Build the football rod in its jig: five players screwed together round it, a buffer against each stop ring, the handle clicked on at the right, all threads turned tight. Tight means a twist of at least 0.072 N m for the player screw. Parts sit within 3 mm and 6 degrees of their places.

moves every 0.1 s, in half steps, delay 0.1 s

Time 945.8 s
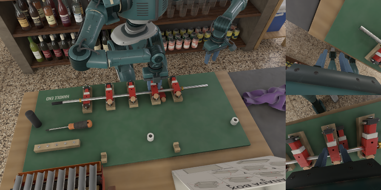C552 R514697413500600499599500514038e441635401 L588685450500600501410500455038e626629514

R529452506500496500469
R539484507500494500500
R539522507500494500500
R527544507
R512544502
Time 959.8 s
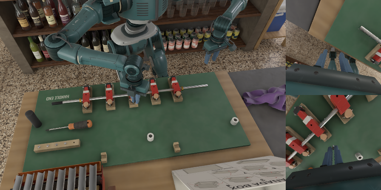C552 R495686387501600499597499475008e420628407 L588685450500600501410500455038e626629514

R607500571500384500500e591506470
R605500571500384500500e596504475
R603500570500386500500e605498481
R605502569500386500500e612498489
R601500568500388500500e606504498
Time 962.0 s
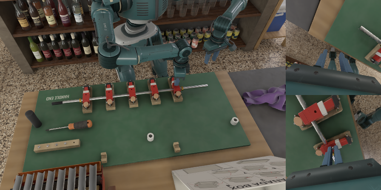C552 R542694418501600500505500600008e469633401 L588685450500600501410500455038e626629514

hold
R500504500500500500510
R500504500500500500505
R500502498
R500500498500508500483
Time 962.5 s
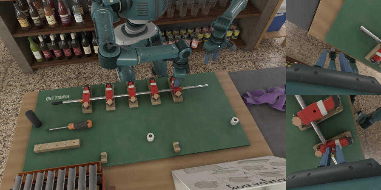C552 R542695418500600500505500600013e469633401 L588685450500600501410500455038e626629514

R498500498500548500500
R498500498500594500500
R498500498500618500500
R498500498500622500500
R498502500500624500500
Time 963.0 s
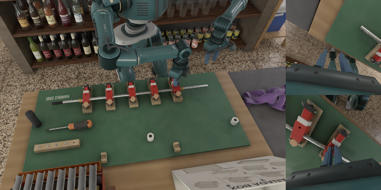C552 R542695417501600500565500576008e469634401 L588685450500600501410500455038e626629514

R498502500500622500500
R498502500500622500500
R498502502500622500500
R498502502500622500500
R500502502500622500500
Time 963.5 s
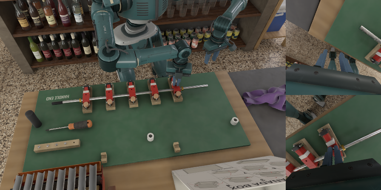C552 R541695417500600499597500477008e468637401 L588685450500600501410500455038e626629514

R500502502500624498500
R500502502500622498500
R502502502500622500500
R502502502500622500500
R504502503500622498500
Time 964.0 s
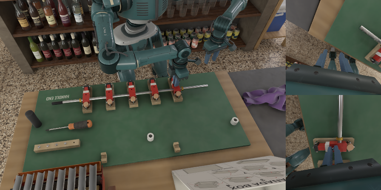C552 R541695417499600499524499403008e468641402 L588685450500600501410500455038e626629514

R502502502500622498500
R504502503500622500500
R504502501500622500500
R504502501500622498500
R504502501500622498500e501514504
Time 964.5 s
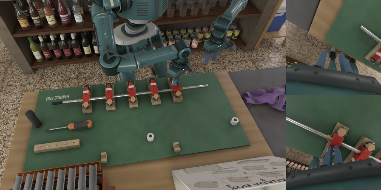C552 R541695418499600500425499434008e468646404 L588685450500600501410500455038e626629514

R504500499500622500500
R504500499500622500500
R504500499500624498500
R504500499500622498500
R503500496500622500500
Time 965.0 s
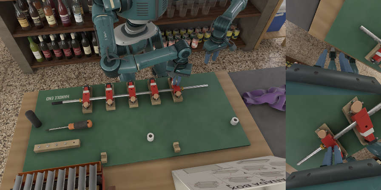C552 R541695418500600500407500537008e469650405 L588685450500600501410500455038e626629514

R503500496500614500510
R503500496500576500508
hold
hold
R500496502
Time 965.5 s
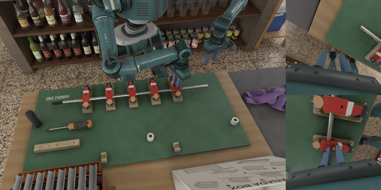C552 R542695417500600500449500586016e469654407 L588685450500600501410500455038e626629514

R496482499
R487466492500496500500
R460472474500488500500
R431490456500480500500
R405504441500472500500
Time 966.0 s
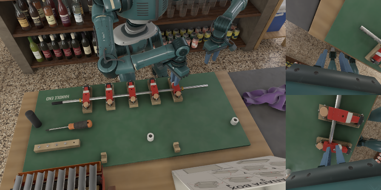C552 R536690414500600500444500583016e466652405 L588685450500600501410500455038e626629514

R393506431500468500500
R387506428500466500500
R385508427500466500500
R385508429500466500500
R385508429500464500500
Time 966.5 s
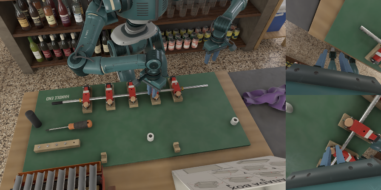C552 R508691396501600500423500564016e437648405 L588685450500600501410500455038e626629514

R385508427500464502500
R387506428500466502500
R387506428500466500500
R385508427500466500500
R385508427500464500500
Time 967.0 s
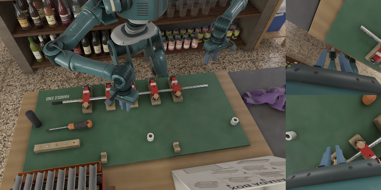C552 R478693378500600500407500537016e414640412 L588685450500600501410500455038e626629514

R387506428498464500500
R385506427498466502500
R385506427498466502500
R385508427500464500500
R387508428500464500500
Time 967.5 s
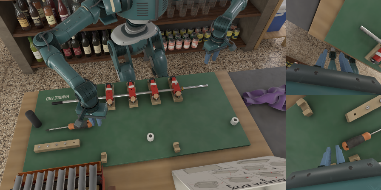C552 R451695361500600500401500510016e403635419 L588685450500600501410500455038e626629514

R389506430500466502500
R395506431498468502500
R417504446498474500500
R442504461500480500500
R473502481500488502500
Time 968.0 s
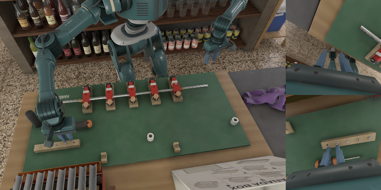C552 R421696343501600500402501481016e406635417 L588685450500600501410500455038e626629514

R493500493
hold
hold
hold
hold
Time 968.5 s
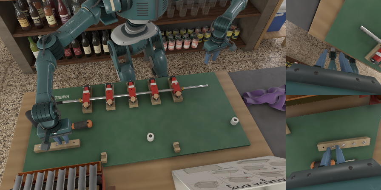C552 R419696342500600500403500477016e408636416 L588685450500600501410500455038e626629514

R500510502
R500518502
R500524502
R502522500
hold
R500504500500500500484
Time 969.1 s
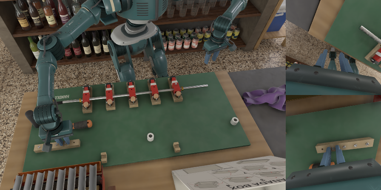C552 R419700342500600500403500477016e408637416 L588685450500600501410500455038e626629514

hold
hold
hold
R500500500
R500482500
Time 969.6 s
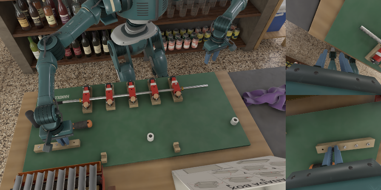C552 R419700342500600500403500477008e408637416 L588685450500600501410500455038e626629514

R500456500
R507432507500490500500
R519426516500474500500
R543450532500442500500
R564480551500414500500
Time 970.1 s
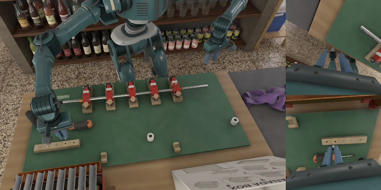C552 R422687344499600499406499465008e405633417 L588685450500600501410500455038e626629514

R578498564500394500500
R583500567502388500500
R587500567502384500500
R587502567502384500500e495492503
R585502567502384498500
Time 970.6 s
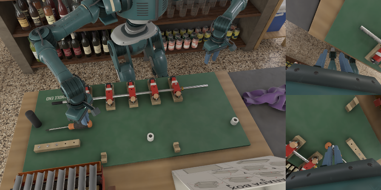C552 R443686360499600499477498403008e400631421 L588685450500600501410500455038e626629514

R587500565502384498500
R587502565500384500500
R585502565500386500500
R587500567502384500500
R587500567502384500500
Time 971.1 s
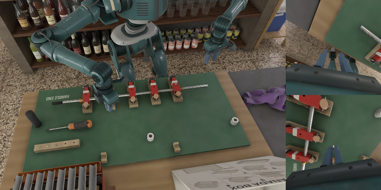C552 R466686377500600499572499431008e402632419 L588685450500600501410500455038e626629514

R587500565500384500500
R589502566500384498500
R589500568502384500500e558514464
R589500568500384500500e568516464
R589500568500384500500e574518465
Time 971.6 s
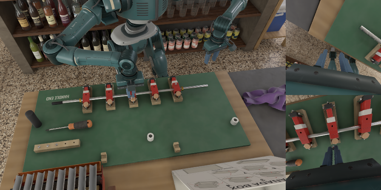C552 R489687394500600499596500528008e414637411 L588685450500600501410500455038e626629514

R587502567500386500500
R585500565500388500500
R578500560500396500500
R559506546500420500500
R537512529500450500500
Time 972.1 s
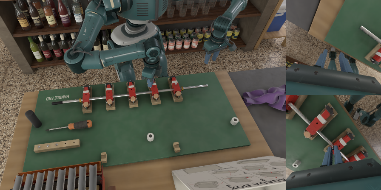C552 R511687411500600499529501596008e435642403 L588685450500600501410500455038e626629514

R518508514502476500500
hold
R500500500
hold
hold
R500508500
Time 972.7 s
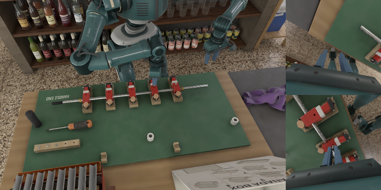C552 R515688414500600500514500599008e441643402 L588685450500600501410500455038e626630514

R500516500
R500522500
R500522498
R498520498
R500516500
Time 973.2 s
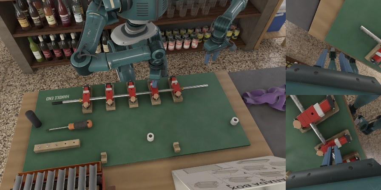C552 R515693413500600500514500599008e441644403 L588685450500600501410500455038e626630514

R500510500
hold
hold
R500504500500500498510
R500504500500500498505
hold
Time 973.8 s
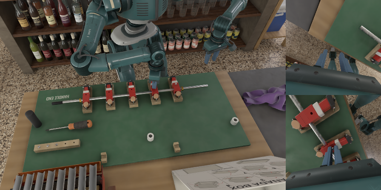C552 R514694413500600500514500599009e440645403 L588685450500600501410500455038e626630514

R500502498500508500487
R500500498500548500500
R500500498500592500500
R498502498500618500500
R498502500500622498500
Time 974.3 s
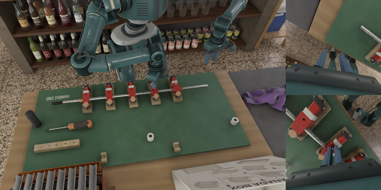C552 R514695413501600500545500589008e440646404 L588685450500600501410500455038e626630514

R498502500500622500500
R498502500502622500500
R498502500502624500500
R498504500500622500500
R500504502500622500500
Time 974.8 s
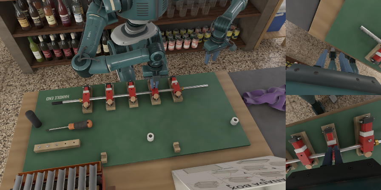C552 R514695413501600500600499500008e440650405 L588685450500600501410500455038e626630514

R500504502500622498500
R500504502502622498500e499512506
R500504502502622498500e500504502
R500504502502622500500
R502504502502622500500e502496498
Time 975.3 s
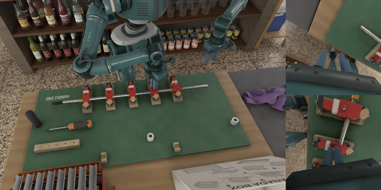C552 R514695413501600499546499411008e440654406 L588685450500600501410500455038e626629514

R502502502502622500500
R502502502500622500500e502502500
R502502502500622500500e500498498
R504502503500622498500
R504502501502622498500e500504502
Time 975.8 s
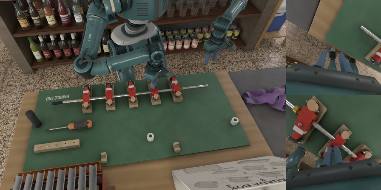C552 R514695414500600499442499418008e441654406 L588685450500600501410500455038e626630514

R504502501502622498500e500498500
R504502501502622498500
R504502501500624500500e500498498
R504502499500622500500e501494496
R502502498500622498500
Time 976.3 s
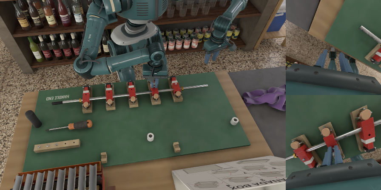C552 R514695414500600500401500514008e441654407 L588685450500600501410500455038e626629514

R502502498500622498500
R502502498502614498510
R502502498502574498508
hold
R500502500500504500500
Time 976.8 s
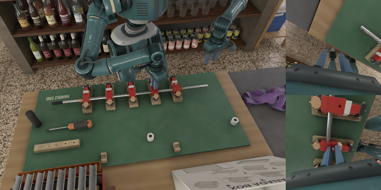C552 R514695413501600500455500589015e441657408 L588685450500600501410500455038e626629514

R500500500
R500488500
R496472497500494500500
R486458489500476500500e488468488
R473454481498456500532e470448484
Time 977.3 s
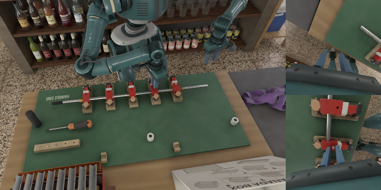C552 R514691413501600500454500589016e442656407 L588685450500600501410500455038e626629514

R466458477498444500500e462444487
R464466477500444500500e461442491
R471474480502456500500e468458496
R480482486500468500500e480476500
R491492494500484500500
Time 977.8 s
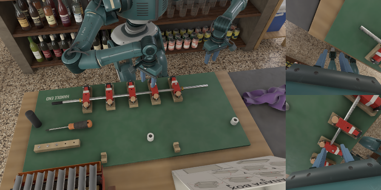C552 R506682408501600500421501561048e433643404 L588685450500600501410500455038e626629514

hold
hold
hold
R500500500 B499496498
B496490494
B493482490
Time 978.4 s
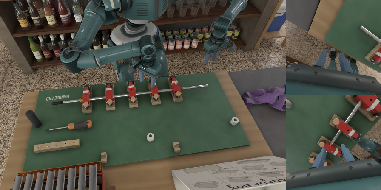C552 R505681407501600500419501558048e431642405 L588685450500600501410500456038e625629514

B491476487
B490471484
B488468482
B487466481
B487465481
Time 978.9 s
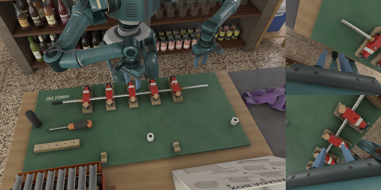C552 R486681404501600500422501562048e413642405 L571685443500600501408500460038e612629505

B488467482
B489470484
B491475486
B493481489
B496489493
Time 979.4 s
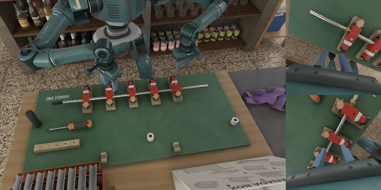C552 R462681402501600500426501567048e388642408 L549685435500600501406500466038e594629495

B498495497
B499496498
B498490495
B496482490
B494475486
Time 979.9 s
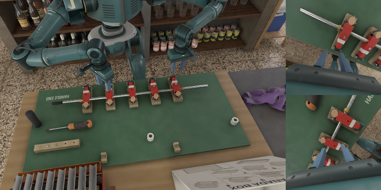C552 R456681402501600500427500568048e382642408 L543685433500600501405500468038e588629492

B493471484
B493467482
B492465481
B492465481
B492467482
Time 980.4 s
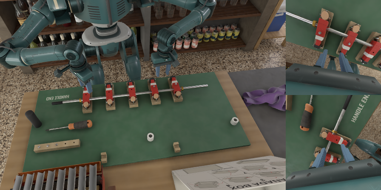C552 R433681399501600500431501572048e360642410 L522685425500600501404500473038e572629481

B493470483
B494474486
B496480489
B497486493
B499494496
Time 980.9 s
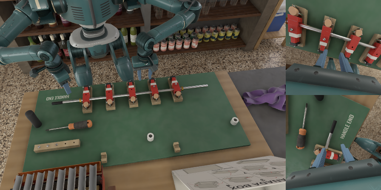C552 R412681398501600500435501576048e340642413 L502685419500600501402501479038e555629472

hold
hold
hold
hold
R507506485500506500500
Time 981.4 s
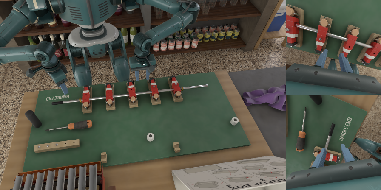C552 R410681398501600500436501577048e338642414 L500685419500600501402500479038e553629471

R514512468500514498500
R525522446502524498500
R532530427503534496500
R541536412501540496500
R542538406501542496500
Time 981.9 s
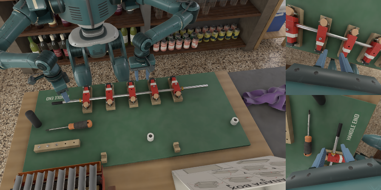C552 R414686388502600501449500586048e344644411 L500685419500600501402500479038e553629471

R542536408501542496500
R538532416501538496500
R529524434500530498500
R519516455498522498500
R510508478
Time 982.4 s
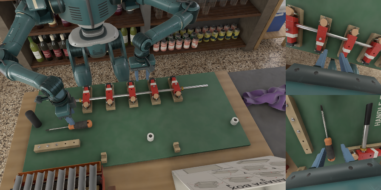C552 R424694366505600502481499598048e359647406 L500685419500600501402500479038e553629471

hold
R500500498
hold
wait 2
R502514500500502502500
R502526500
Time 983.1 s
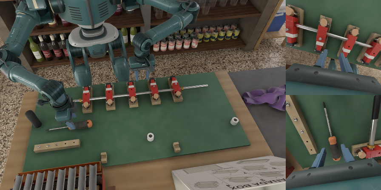C552 R425695363506600501485500599048e361647406 L500685419500600501402500479038e553629471

R502534500502502502500
R500534498
R500534500
R500528500500500500460
R500516500500500500460
